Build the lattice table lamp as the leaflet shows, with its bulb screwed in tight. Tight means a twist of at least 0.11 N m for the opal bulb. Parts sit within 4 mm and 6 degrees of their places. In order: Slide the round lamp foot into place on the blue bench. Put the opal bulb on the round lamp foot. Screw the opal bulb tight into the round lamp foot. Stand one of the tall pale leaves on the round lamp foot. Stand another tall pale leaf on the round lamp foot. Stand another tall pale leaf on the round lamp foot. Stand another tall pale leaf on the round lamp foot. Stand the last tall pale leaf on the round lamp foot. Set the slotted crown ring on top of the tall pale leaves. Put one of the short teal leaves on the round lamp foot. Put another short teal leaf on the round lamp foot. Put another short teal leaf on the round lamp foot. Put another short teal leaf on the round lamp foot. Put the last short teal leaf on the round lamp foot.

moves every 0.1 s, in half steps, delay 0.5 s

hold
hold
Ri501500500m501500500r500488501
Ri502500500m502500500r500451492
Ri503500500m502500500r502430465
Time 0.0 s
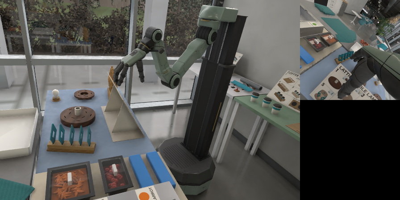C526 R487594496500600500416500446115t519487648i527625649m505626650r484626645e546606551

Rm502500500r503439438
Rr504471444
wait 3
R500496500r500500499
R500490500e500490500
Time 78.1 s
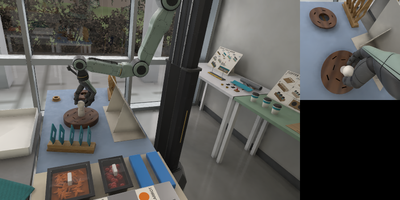C526 R412650527471590468560544567050t521521648i531590650m509591650r486551570e495591548

R492498503500426500500
R492498501500426500500
R492500499500426502500
R494502499500426502500
R494500497500426500500
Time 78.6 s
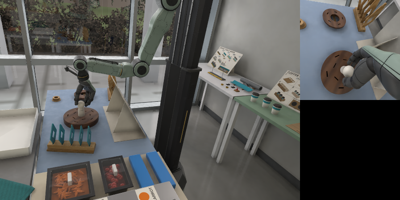C526 R412651528483590459535544583051t520521648i531591650m509591649r486549579e497591549

R494500497500426500500
R494500497500426502500
R495500495500426500500
R495498493500424500500
R495500493498422500500
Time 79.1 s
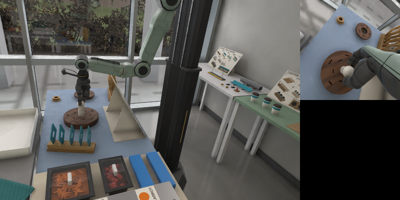C526 R411651528514590459471544585051t519521648i531591650m509591649r486549580e498592550

R499500492498422500500
R499500492500424500500
R499500494500424502500
R501500494498424502500
R501498492498424500500
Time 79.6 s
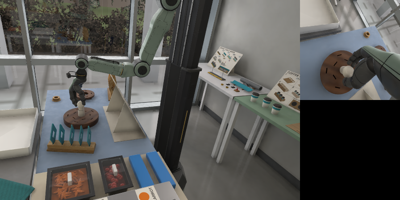C526 R410650527537590476425544550051t519521648i531591650m509591649r486549580e497592550

R503498492500422500500
R505500493500422500500
R505502495500422498500
R505500495500422498500
R505500495500422500500
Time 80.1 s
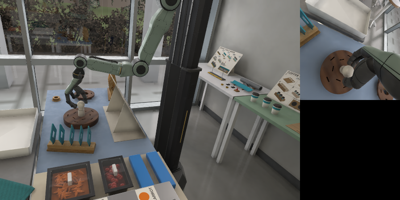C526 R410651526543590507411544485051t519521648i531591650m509591649r486549580e495591551

R508500497500420500500
R508500499500420500500
R508500499500424498500
R506498499500432498500
R504498499500448500500
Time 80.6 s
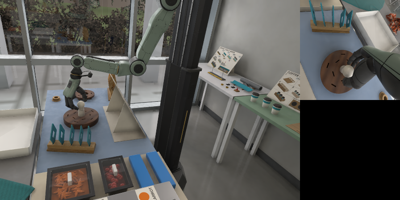C526 R411651526524590537452544424051t519521648i531591650m509591649r486549580e491590549

R504500501500472500500
hold
R500500500
hold
Rt500502500i500498500m500498500
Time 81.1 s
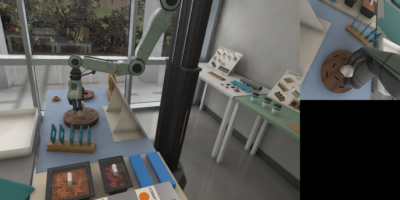C526 R411650525493590544513544411051t519521648i531591650m509591649r486549580e489589548

Rt500505500i500495500m500496500
hold
Rt500504500i500495500m500496500
Rt500503500i500495500m500496500
Rt500503500i500501500m500496500
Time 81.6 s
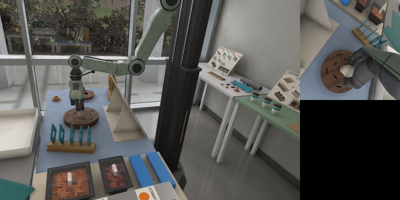C526 R412650526490590543520544412051t519521648i531591650m509591649r486549580e489589548

Rt500504500i500501500m500496500
Rt500501500i500498500m499500500
Rt500506499i499494499m499498499r500500498
Rt501510498i499492499m500496499r500500496
Ri499494499m500495499
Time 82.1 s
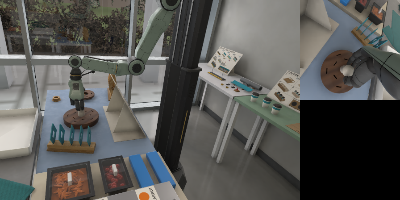C526 R412650525490590543519544412039t520527649i531586650m509585650r486549580e489589548

Rt501510498i499493499m500494499r500500496
R500500500500508500500t501510498r500500497
R496500501500530500500t501511498r500500497
R494500501500552500500i499493499r500501497
R492500501500568500500t503513497i499492498m500494498r500501497
R492500503500578500500t505514497m500494498r500501497
R492502503500580502500i499492498r500501497
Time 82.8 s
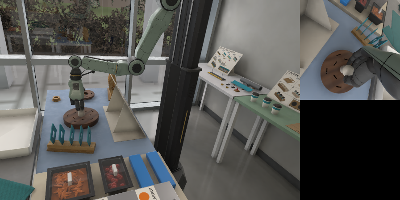C526 R412650525491590543519544412037t519528648i531585650m508584650r487549575e489589548

R495502505500582502500t509514497r500501497
R499502504500582500500t510514497i498491498r500501498
R499502504502580500500
R500502502502578502500t512513498r500501499
R502502502500578502500t514513498
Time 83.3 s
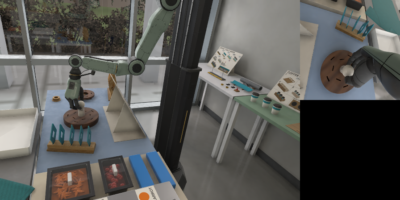C526 R411650526513590542474544414034t514529648i531584650m508582649r486550571e490589549

R504502501500578500500
R504504499502578500500t516513498m500499500
R502504500502578500500
R502504502502578500500
R502502502502578500500
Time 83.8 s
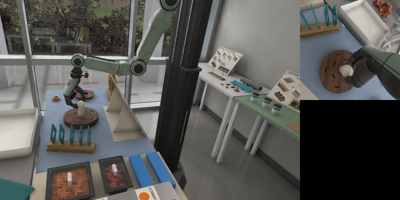C526 R410650527540590518418544462031t512530647i531583650m508579648r486552567e494591551

R502502502502578500500
R503504506502580500500
R505502505502580500500t504517496i499494499
R507502505502576498500
R509502507500576498500t499515496i499496499m499494498
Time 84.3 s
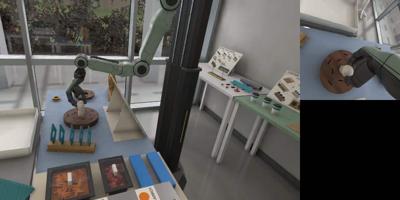C526 R411650527542590486415544528035t519527649i531583650m508581649r486552567e498592551

R511502507500576498500
R511502505500574498500
R510500503500574498500
R510500501500576498500
R508500499500576498500
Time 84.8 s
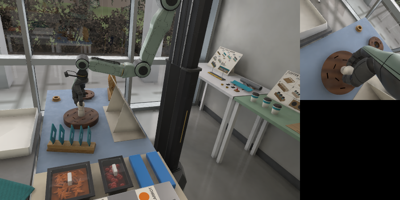C526 R411651527521590461456544579034t525529649i531581649m508584650r486552567e499592550

R508500499500574498500
R506500497500570498500
R506502497500562498500
R502500498500538498500
R502500500498514498500
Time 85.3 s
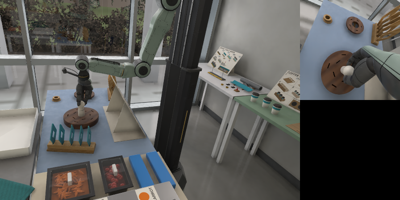C526 R412651527489590457519544588036t519528648i531582650m507583649r486552567e498592549

hold
hold
Rt503509498i499497499m500496499
Rt500502500i500499500m500499500
Rt500499500i500501500m500501500
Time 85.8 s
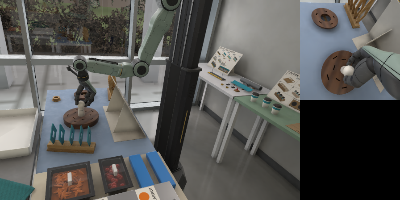C526 R412651527471590468560543567035t519528648i531582650m507584649r486552567e495591548

hold
Rt500500499i500501500m500501500
Rt500499500i500501500m500502500
Rt500497500i500505500m500504500
Rt500495500i500508500m500505500r500498505
Rt500496500i500506500r500498506
Rt500498500r500499506
R498500500500492500500m501501500r500499507
R496500501500470500500r500499506
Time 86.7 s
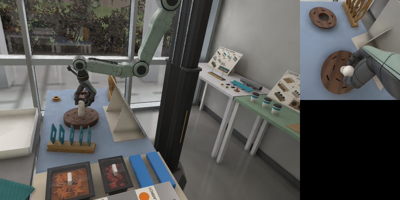C526 R412651527471590468561544566042t519525648i531585650m507586649r486552567e496591548

R494500503500450500500r500499505
R495500505500436500500
R492500503500430500500
R492500501500428502500
R492500499500426502500
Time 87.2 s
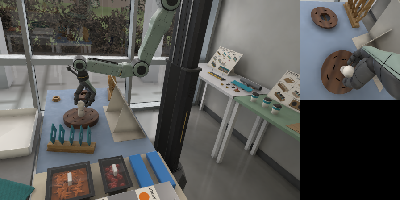C526 R412651527474590465553544572050t519521648i531591650m508590649r487549577e496591548

R492500499500426500500
R494500499500426500500
R494500497500424502500
R493500495500424502500
R495500495500424500500
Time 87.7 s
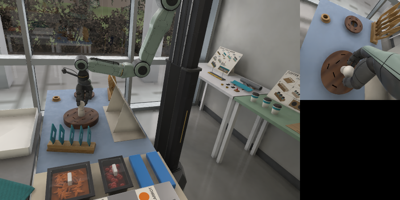C526 R411651527499590456503544590050t519521648i531591650m508590649r487549579e497592549

R495500495500424500500
R495500495500424500500
R497500492500424500500
R499498494498430500500
R499498494498442500500
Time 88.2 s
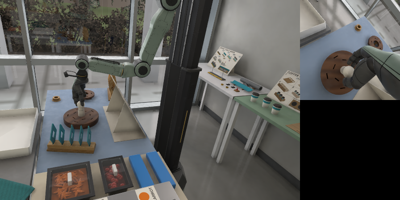C526 R411651527531590469437544564050t519521648i531591650m508590649r487549579e498592550

R499500496500462502500
R498500498500484502500
hold
hold
hold
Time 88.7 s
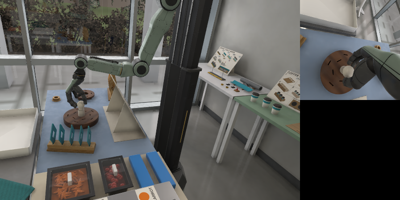C526 R410651526544590495411544510050t519521648i531591650m508590649r487549579e496591551

Rt500503500i500497500m500497500
Rt500504500i500496500m500496500
Ri500496500m500496500
Rt500499500i500496500m500496500
Ri500496500m500496500
R500500500i500496500m500496500
Ri500496500m500496500
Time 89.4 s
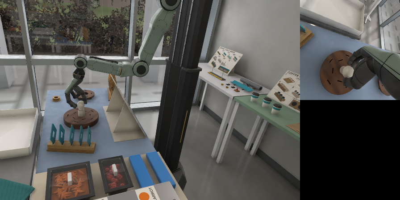C526 R410651526544590498410544504048t519522648i531589650m508589649r487549579e496591551

Ri500496500m500496500
Ri500496500m500496500
Rt500501500i499500500m499500500
Rt501507499i499498499m500498499r500500499
Rt501513498i499495498m500496498r500500496
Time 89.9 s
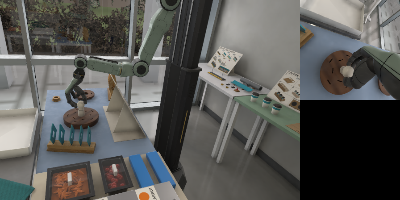C526 R410651526544590498410544504042t519522648i531584650m508583649r487549579e496591551

Rt501516498i499493499m500494498
Rt501514498i499493499m500494498r500500496
Rt501514498i499492499m500492498r500500497
Ri499492498r500500497
R500500502500514500500r500501497
R501500504500536500500r500501497
R503500506500556500500
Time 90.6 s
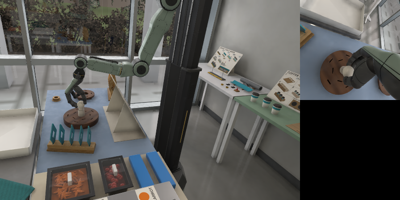C526 R410651526544590498410544504036t519525648i530581650m508581649r487549575e496591551

R503500508500570498500t505515497r500501497
R505500507500574498500
R507500505500576500500t509514498m499492497r500501498
R506500501500578500500
R506502501502578498500
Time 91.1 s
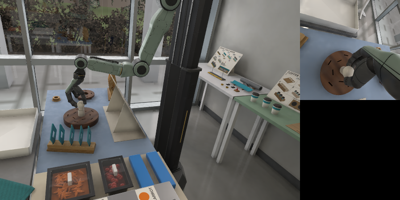C526 R410651527541590487414543526036t515525648i531580650m509580650r487550571e497592551

R508502501502578498500
R508502501500578498500
R510502501500576498500
R510500499500574498500
R512500496500574498500
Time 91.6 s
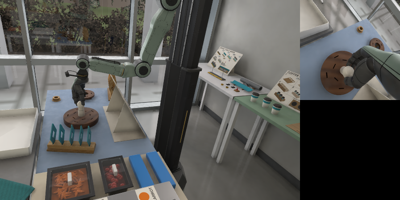C526 R411651528524590464448544573036t517525648i531580650m508581650r486551568e499592551

R511502494500574498500
R509502493498572498500
R511500492497566496500
R507500491497556496500
R503500492498534498500
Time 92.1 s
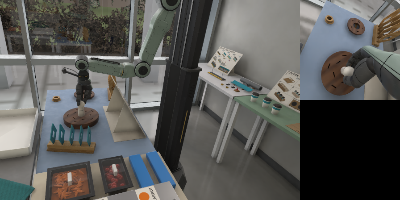C526 R411651528494590457510544589035t520526648i531578649m508582650r486551568e498592549

hold
Rt501513498i499496499m499488497r500501499
hold
Rt500510498i499496499m499491497
Rt500504500i500498500m500496499r500499500
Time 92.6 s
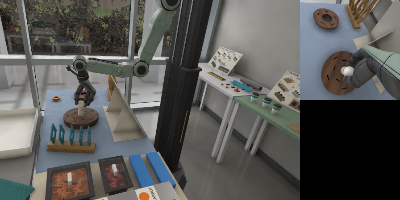C526 R412651528470590468560544567035t521526648i531578649m508583650r486551568e496591548

Rt500499500i500499500m501500500r500499501
Ri500501500m501500500
Rt500499500m500501500
Rt500499500i499501500
Rt500497500i499502500m500502500
Rt499494499i499508499m500507499r500499503
Rt499494500i499512499m500509499r500499506
Rt498497500i500511499m500506499r500499506
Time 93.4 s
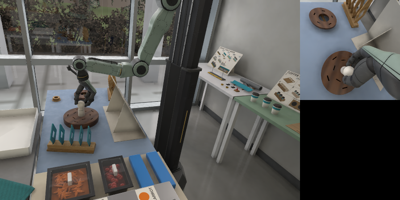C526 R412651528470590468561544566038t522525649i531581650m509585650r486551568e495591548

Ri500504500m500501500r500499507
Rt499501500i501499501r500499506
hold
hold
R502498500
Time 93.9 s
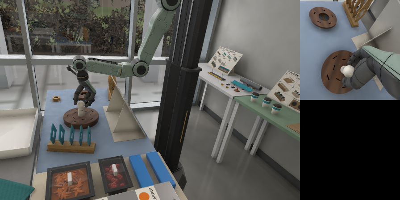C526 R412651527471590467561544566053t521520648i530591649m508593650r487550572e495591548

R502482500501500506500
R502462500500500512500
R502456500500500514500
R502460500500500512500
R502478500
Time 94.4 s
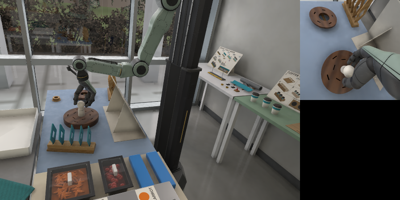C526 R412651527471590467561544566053t520520648i531592650m508592650r487549579e495591548

R500494500500500502500
R498500500
hold
R501498504t500501500i500498500m500499500
R503494524504492501500t500504500i500495500m500495500
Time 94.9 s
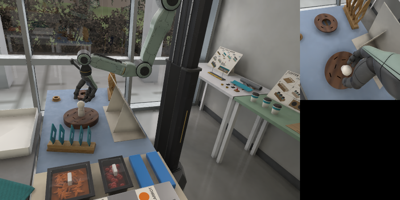C526 R412641527462586467556550566053t520520648i531592650m508592650r487549579e500592549

R504490548508480503500t500508500i500492500m500492500
R510484575515468504500t499511500i500490500m500490500
R515476599521460503500t499511500i500489500m500489500
R519468606526458500500t500510500i500494500m500495500
R520464604532460498500t500503500i500495500m500495500
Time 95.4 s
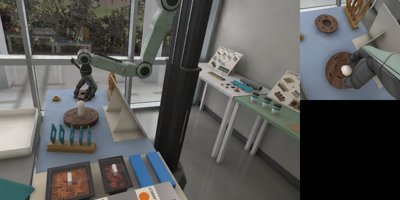C526 R412640529462587468554549568050t520521649i531590650m508591650r487549579e501593550

R520462602536460495500t500503500m500497500
R522460600537462491500m500498500
R528460599537466487500t500499500
R534464598534470483500t500501500i499499500
R541468595530474480500m500499500
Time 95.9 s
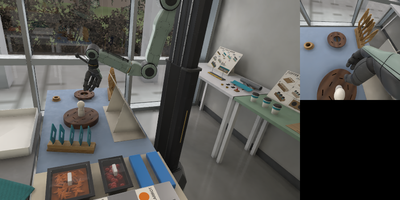C526 R417633555473592473524533591024t520535649i531577650m508579650r487549579e511595555

R549472592527476474500
R556476587525480472500
R559480581521484473500
R551484562515488476500
R538490541510492483500
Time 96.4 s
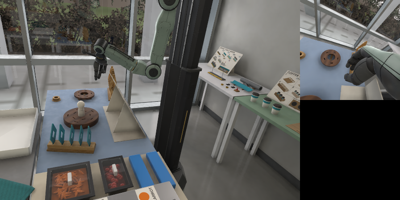C526 R425624581489599494497505600021t519536649i531575650m508576650r487549579e517596557

R519496522505496491500
hold
hold
hold
R506518503
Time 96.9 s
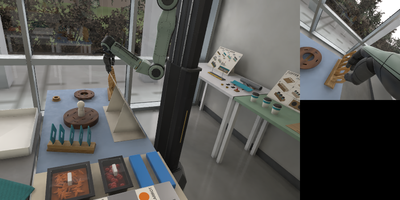C526 R441618603512599511480492598019t519537649i530575650m508575650r487549579e523596558

R513536504500498500500
R519546504
R519546505
R517540504
R512532502
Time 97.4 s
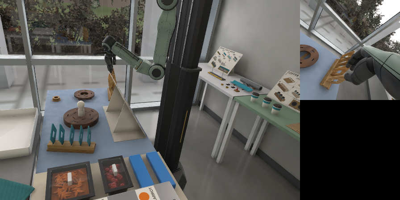C526 R443619605515598513478491597019t519537649i530575650m508575650r487549579e525596558

R508518501
hold
R500500500
hold
Rt500501500i501498500m500498500
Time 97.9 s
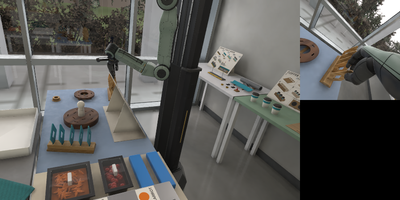C526 R447631606515598513478491597019t519537649i530575650m508575650r487549579e533596556

Rt500505500i501495500m500495500
Ri500494500
Rt500505500i500494500m500495500
Rt500504500i500494500m500495500
Rt500504500i500494500m500495500
Rt500504500i500494500m500495500
Rt500505500m500495500
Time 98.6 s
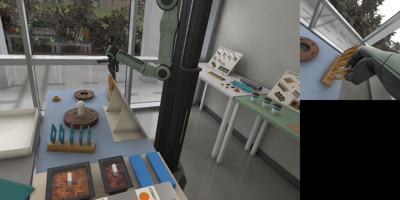C526 R448632606515598513478491597016t520538649i531573650m508574650r487549579e533596556

Rt500504499i499497499m500499499
Rt501511496i498494497m499496497r500500498
Rt502518493i497491496m499494496r500500496
Rt502519493i498490496m499492496
R500496500i498489496m499492496r500500497
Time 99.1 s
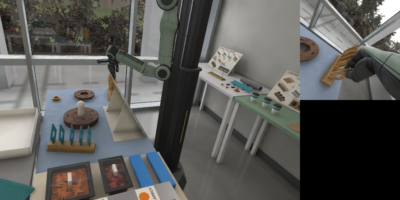C526 R448632606514598513478491597001t520544649i531564651m508565650r487549579e533596556

R500482500r500500497
R500466498r500500497
R500462498r500501497
R500466498r500501497
R500480500
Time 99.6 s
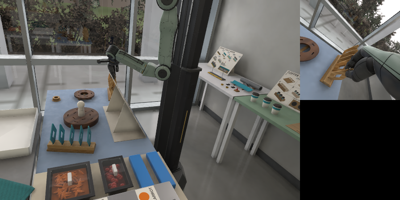C526 R448632606515598513478491597000t519546648i531563650m508565649r487549576e533596556

R500494500r500501497
hold
hold
R479496483500490498500r500501498
R456492462499480496500
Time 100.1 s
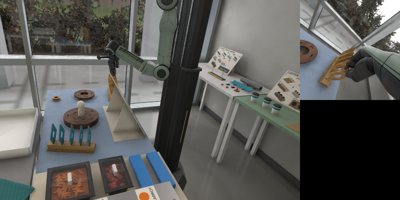C526 R448623606514598513478491597000t519546648i532563650m508565649r487550571e531596557

R436490442499470496500
R421488426499464496500
R420488416498466500500
R423488412497468505500
R427488407497470506500
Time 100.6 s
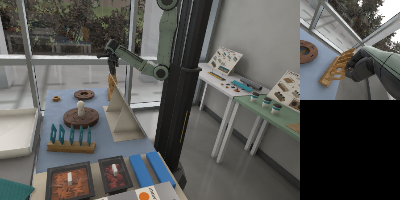C526 R446623604515598513474491596000t519546648i532563650m508565649r487551568e530596557

R430490405497474508500
R434492404495476509500
R436496402495474507500
R440502399496470503500
R440506399496468501500
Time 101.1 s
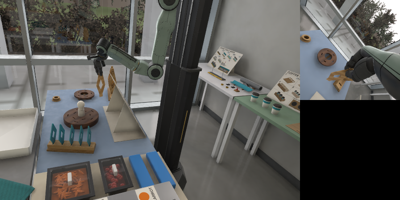C526 R426620584512598517446492584000t519546648i532562650m508565649r486552567e519596557

R442510403497468496500
R449512408499468494500
R464510428497474494500
R481508450497482496500
R500506470498488500500
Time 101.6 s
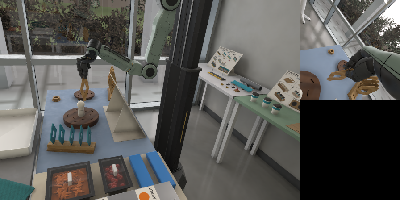C526 R407618557502598517427490568000t519546648i532562650m508565649r486552567e508594552

R513506480498494500500
R513504490t503519493i496489495m500492497
hold
hold
hold
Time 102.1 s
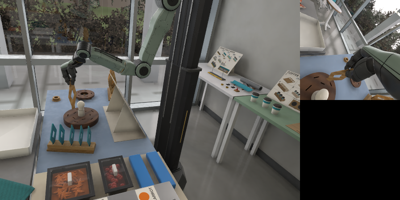C526 R395621534503598518411494546000t519546648i532562650m508565649r486552567e499592546

R508506497502500500500
R515512492504498501500
R511516494
R504516497502500500500
R500518500
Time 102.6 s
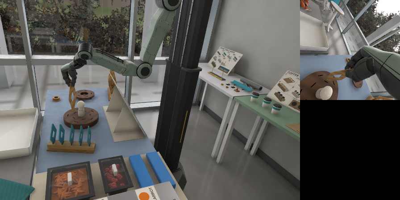C526 R397622532503598517411494545000t519546648i530563650m508565650r486552567e500592546

R500522500
R500526500
R500524500
R500514500
hold
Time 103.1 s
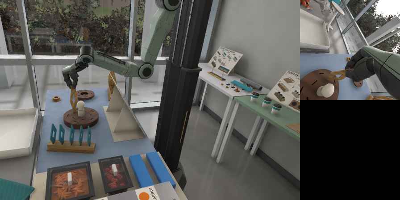C526 R399626531502598520410493544000t519546648i530563650m508565650r486552567e502593546

R500500500
hold
Rt502514495i499492497m499494497
Rt501505499i500497499m500498499
Rt500499500i500501500m500501500
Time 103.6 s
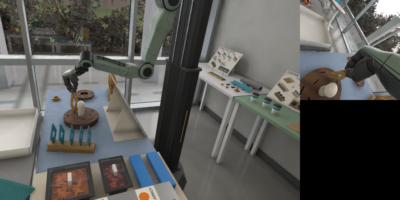C526 R399631531502598520410493544000t519546648i530563650m508565650r486552567e503593547

hold
Ri499501500m500501500
Rt500500499i499501500m500501500
Rt500497500i499503500m500503500
Rt500493500i500509500m500507500r500499504
Rt500492500i501510500m500508500r500498506
Rt500496500i501507500r500499507
Rr500499507
Rr500499506
Rr500499505
